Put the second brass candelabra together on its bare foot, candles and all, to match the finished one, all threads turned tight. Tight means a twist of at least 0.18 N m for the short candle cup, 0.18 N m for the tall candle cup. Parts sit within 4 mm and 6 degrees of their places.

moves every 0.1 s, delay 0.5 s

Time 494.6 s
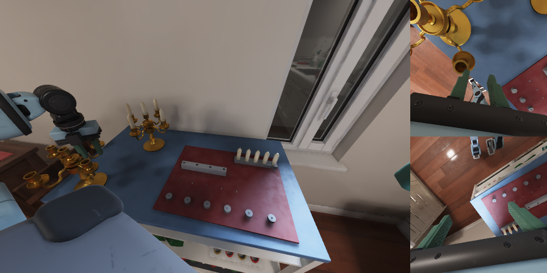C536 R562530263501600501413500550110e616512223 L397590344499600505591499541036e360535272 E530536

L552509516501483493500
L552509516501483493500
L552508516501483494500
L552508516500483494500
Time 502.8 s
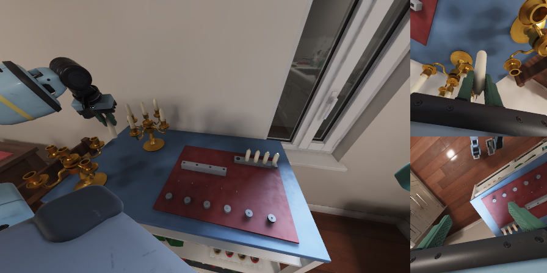C536 R562530263501600501413500550110e616512223 L399573370493594533402500478021e365539287 E530536

L448503494503488501500
L447505493503488501500e496499486
L448507493504488502500e496502488
L450510494504488502500e498500491
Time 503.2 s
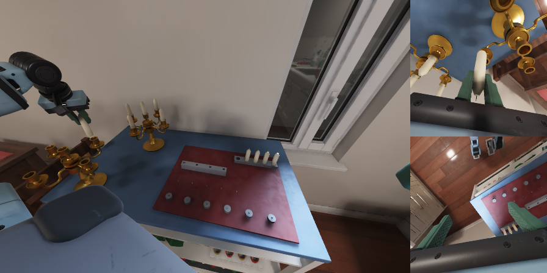C536 R562529263501600501413500550110e616512223 L376569367485593534408499460021e362534277 E530536

L457513495503489501500e499500494
L467514496503491501500e499502496
L479515498502495501500
L489516499
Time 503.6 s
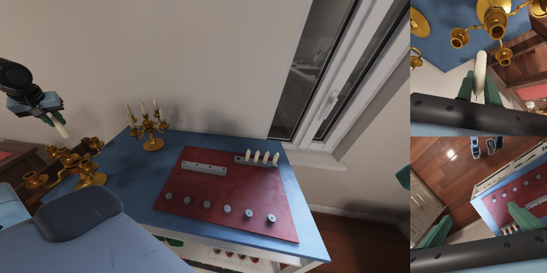C536 R562530263501600501413500550110e616512223 L353570364477591534417501444021e360532270 E530536

L496509500
L500503500
hold
L500500499
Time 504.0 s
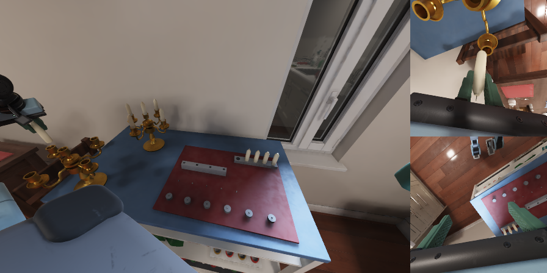C536 R562530263501600501413500550110e616512222 L334576362470589534428502431021e359533267 E530536

hold
L501502500501500500500
L502503500
L502504500
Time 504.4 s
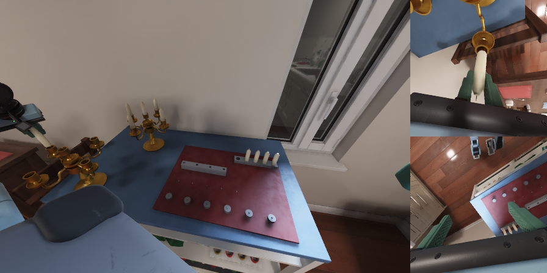C536 R562530263501600501413500550110e616512222 L331580362469589534429502430021e359533266 E530536

L501505500
L501506500
L501506500
L501505500
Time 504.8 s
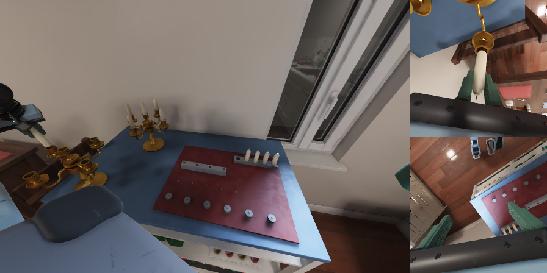C536 R562530263501600501413500550110e616512223 L331580361469589535429503430021e359533266 E530536

L501505499
L502505499
L502506499
L502506499
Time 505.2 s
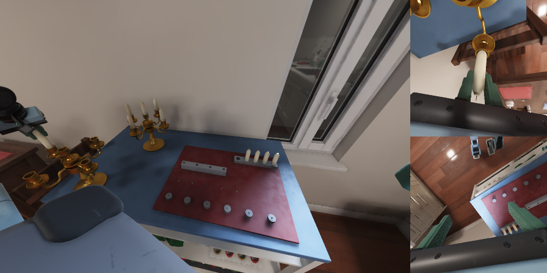C536 R562530263501600501413500550110e616512223 L331582361469588535429503430021e359533266 E530536

L502506499
L502506499
L502505499
L502503499
